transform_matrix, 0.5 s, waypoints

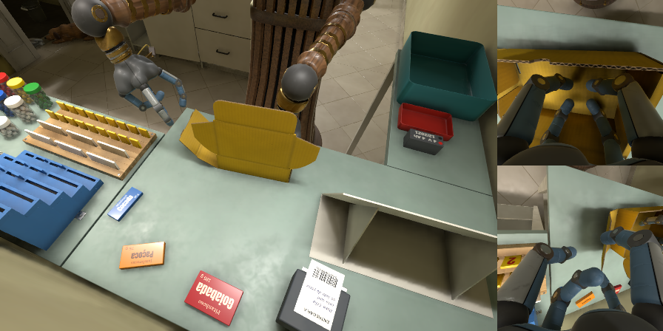R 581 -272 921, 5 41 -91, 67 67 34, 65, tips 0 -23 179, 62 0 179, 0 62 179, 25 0 118. L 573 58 824, 5 -19 -98, -74 66 -16, 39, tips 0 29 177, 31 0 178, 0 -30 178, -31 0 178. Base. Camera 1060 137 1463, -55 -16 -82, -28 96 1
right matrix: -0.744 0.667 0.050 0.581 0.624 0.666 0.409 -0.272 0.240 0.335 -0.911 0.921; gripper: 0.065; thumb: 0.000 -0.023 0.179; index: 0.062 0.000 0.179; middle: 0.000 0.062 0.179; ring: 0.025 0.000 0.118
left matrix: -0.676 -0.736 0.046 0.573 -0.729 0.657 -0.193 0.058 0.112 -0.164 -0.980 0.824; gripper: 0.039; thumb: 0.000 0.029 0.177; index: 0.031 0.000 0.178; middle: 0.000 -0.030 0.178; ring: -0.031 0.000 0.178
base: 0.000 0.000 0.000

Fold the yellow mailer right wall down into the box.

right matrix: -0.747 0.664 0.042 0.581 0.571 0.608 0.551 -0.247 0.340 0.435 -0.834 0.866; ring: 0.026 0.000 0.114
left matrix: -0.657 -0.751 -0.069 0.569 -0.726 0.655 -0.211 0.058 0.203 -0.089 -0.975 0.813; gripper: 0.059; thumb: 0.000 0.047 0.184; index: 0.031 0.000 0.179; middle: 0.000 -0.031 0.179; ring: -0.032 0.001 0.179
